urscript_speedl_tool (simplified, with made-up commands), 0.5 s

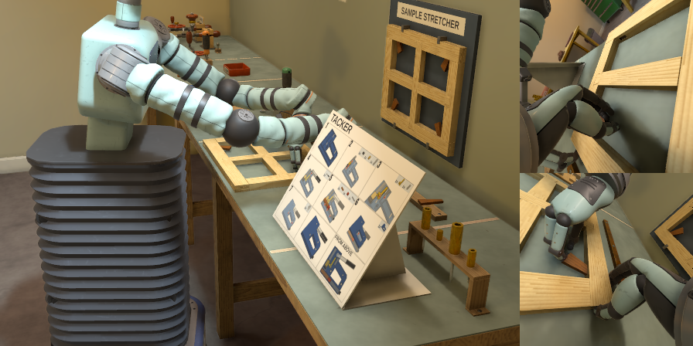R 198 675 1675, -15 99 4, 33 1 95, 40, tips 5 14 104, 13 72 105, 3 62 105. L 115 680 1732, 15 99 -4, 24 0 97, 12, tips 13 -27 104, 18 -52 105, 4 -51 105. Base. Camera 693, 0 37 93, 100 0 0

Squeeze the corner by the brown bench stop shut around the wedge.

right: speedl(in_tool([-0.014, -0.005, -0.004, -0.01, -0.01, 0.04]), a=5)
right: rq_move(183)
right: set_thumb([-0.001, -0.006, 0.001])
right: set_index([-0.001, 0.003, 0.000])
right: set_middle([0.000, 0.000, 0.000])
left: speedl(in_tool([0.009, -0.002, -0.001, 0.01, 0.01, 0.03]), a=5)
left: rq_move(209)
left: set_thumb([0.000, 0.000, 0.000])
left: set_index([0.000, 0.000, 0.000])
left: set_middle([0.000, 0.000, 0.000])
set_base([0.000, 0.000, 0.000])
